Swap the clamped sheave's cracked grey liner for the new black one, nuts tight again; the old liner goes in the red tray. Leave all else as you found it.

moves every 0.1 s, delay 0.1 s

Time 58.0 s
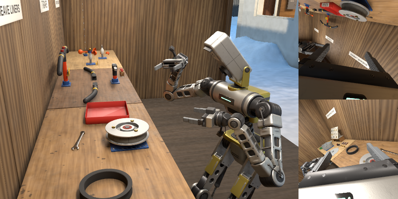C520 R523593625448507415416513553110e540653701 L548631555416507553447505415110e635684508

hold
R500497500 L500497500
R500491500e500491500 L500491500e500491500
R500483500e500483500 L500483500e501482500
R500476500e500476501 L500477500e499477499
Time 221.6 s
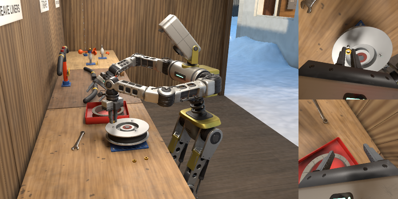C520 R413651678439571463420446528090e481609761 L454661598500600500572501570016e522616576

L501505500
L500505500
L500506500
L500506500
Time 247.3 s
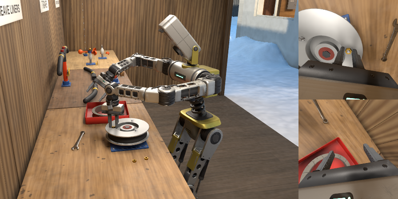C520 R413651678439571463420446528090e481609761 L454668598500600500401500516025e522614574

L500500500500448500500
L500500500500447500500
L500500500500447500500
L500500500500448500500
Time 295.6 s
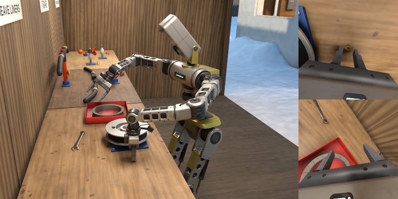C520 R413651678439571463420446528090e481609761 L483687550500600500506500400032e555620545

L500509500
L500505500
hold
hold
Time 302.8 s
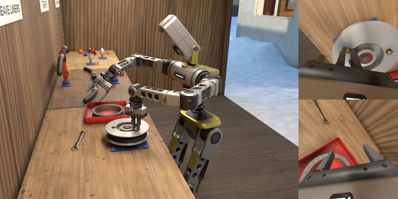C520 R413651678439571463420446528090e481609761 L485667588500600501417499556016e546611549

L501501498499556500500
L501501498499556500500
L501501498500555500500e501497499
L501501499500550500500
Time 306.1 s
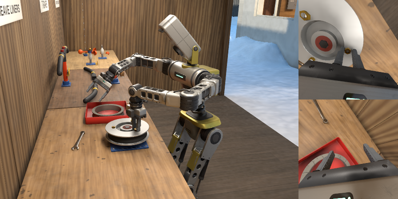C520 R413651678439571463420446528090e481609761 L485667588500600500573500432025e546612549

L500500500500445499500
L500500501500450500500
L500500500500458500500
L500500500500475500500
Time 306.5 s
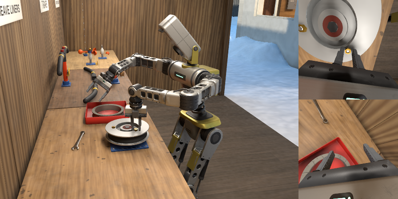C520 R413651678439571463420446528090e481609761 L485667588500600500600500502025e546611549

hold
hold
L500500500500500500483
hold
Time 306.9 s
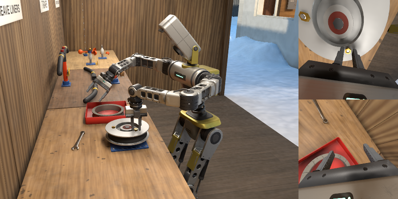C520 R413651678439571463420446528090e481609761 L485667588500600500599500517023e546611549

hold
hold
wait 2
L501500500500518500500
L501500500500536500500
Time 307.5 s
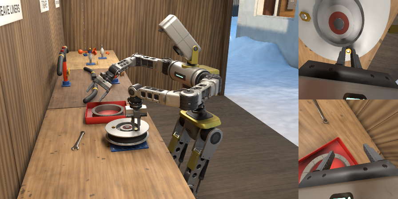C520 R413651678439571463420446528090e481609761 L485667588500600500599500514016e546611549

L502500500500545500500
L502500500500550500500
L502500500500552500500
L502500500500552500500e499496500
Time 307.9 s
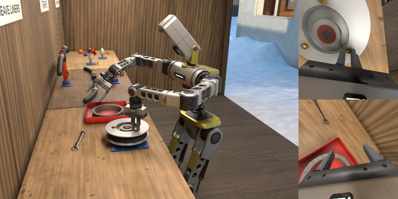C520 R413651678439571463420446528090e481609761 L485667588499600501585501448016e546612549

L502500500500552499500
L502500500500552499500
L502500499500552500500
L502500499500552500500
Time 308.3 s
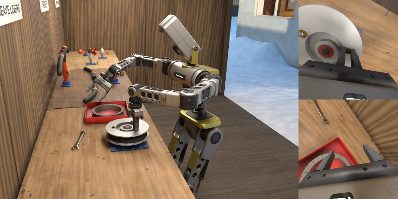C520 R413651678439571463420446528090e481609761 L485667588500600501525501403016e546611549

L502500499499551500500
L502500499499551500500
L502500499499552500500
L502500499500552500500
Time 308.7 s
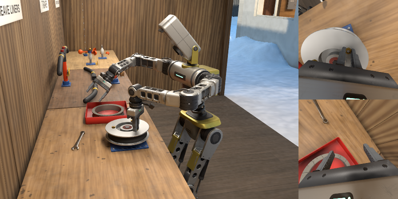C520 R413651678439571463420446528090e481609761 L485667588499600501451500413016e546611549

L502500499500552500500
L502500498499552500500
L502500498499552500500
L502500498499552500500e499496500
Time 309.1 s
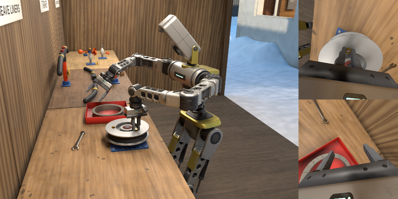C520 R413651678439571463420446528090e481609761 L485667588500600501404500472016e546612549

L502500498499552500500
L502500498499552500500
L501500498500551500500
L501500498500551500500
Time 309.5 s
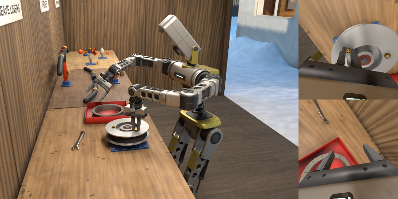C520 R413651678439571463420446528090e481609761 L485667588500600501411499546016e546611549

L501500498499552500500
L501500498499552500500
L501500499500552500500
L501500499500551500500
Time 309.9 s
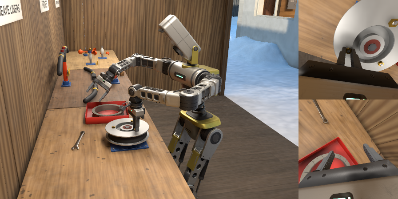C520 R413651678439571463420446528090e481609761 L485667588500600501468499595016e546611549

L501500499500548500500
L501500499500542500510
L501500499500525500509
L501500499500509500500
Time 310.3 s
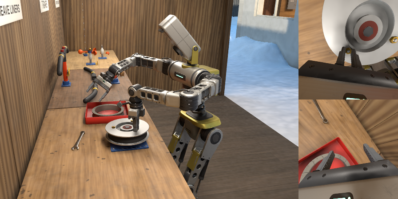C520 R413651678439571463420446528090e481609761 L485667588500600501532499595026e546612549

hold
hold
hold
L500500500500483500500e500495499
L500500500500464500500
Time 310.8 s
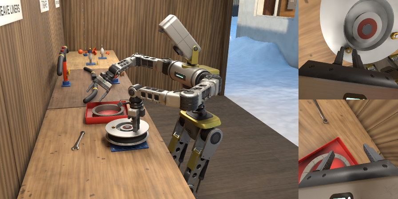C520 R413651678439571463420446528090e481609761 L485667588500600501535499594025e546612549

L500499500500453500500
L500500500500448500500
L500500500500445500500
L500500500500444500500
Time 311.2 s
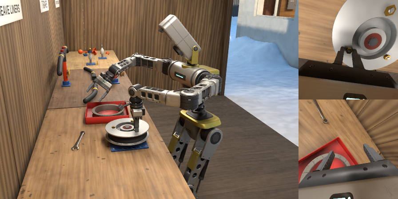C520 R413651678439571463420446528090e481609761 L485667588500600501472499596025e546611549

L500500500500444500500
L500500500500444500500
L500500500500444500500
L500500500500445500500
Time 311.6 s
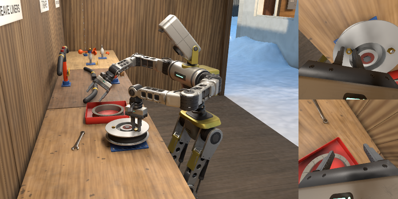C520 R413651678439571463420446528090e481609761 L485667588500600500409500543025e546611549

L500500500500445499500e498498501
L500500500500444499500
L499500500500444500500
L500500500500444500500
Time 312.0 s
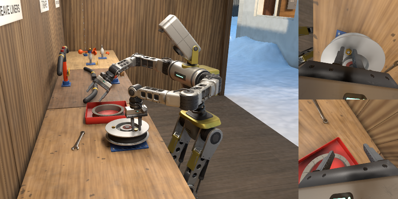C520 R413651678439571463420446528090e481609761 L485667588501600500408501461025e546611549

L500500500500444500500
L500500500500445500500
L500500500500445500500e499496500
L500500500500444500500
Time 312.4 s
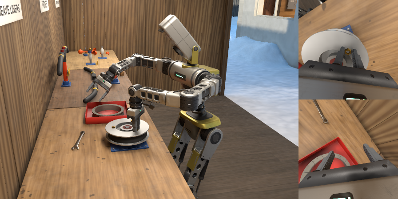C520 R413651678439571463420446528090e481609761 L485667588500600501467501406025e546612549

L500499500500444500500
L500500500500444500500
L500500500500444500500
L500500500500445499500
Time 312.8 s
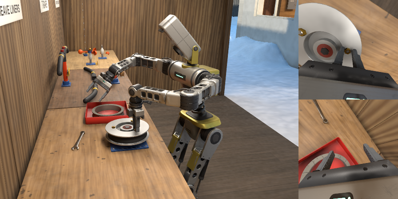C520 R413651678439571463420446528090e481609761 L485667588500600500548501412025e546611549

L500500500500445499500
L500500501500445500500
L500500500500450500500
L500500500500458500500
